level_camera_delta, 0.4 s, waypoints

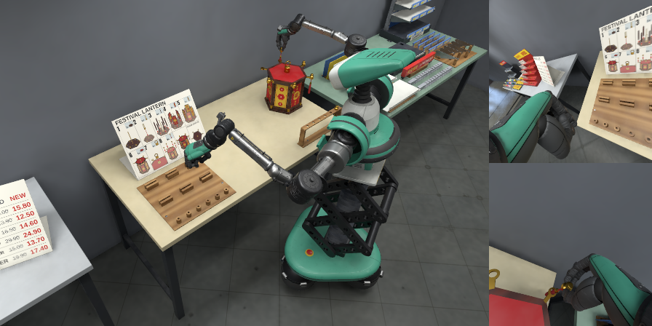R 242 1044 2039, 0 100 0, -48 0 88, 11, tips 16 35 124, 23 60 125, 6 62 126, -10 43 56, -21 42 51. L -151 994 1011, -1 100 1, 100 1 -3, 0, tips 21 -44 80, 17 -46 124, 6 -44 74, -10 -40 67, -22 -39 60. Base. Camera 1323, 2 69 72, 100 -3 0

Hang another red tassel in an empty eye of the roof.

R499558499499500500489t500502500i500500500m500497499r500500500l500500501 L500500500500500500500t500500500i500499500m500500500r500500500l500500500 B500500500
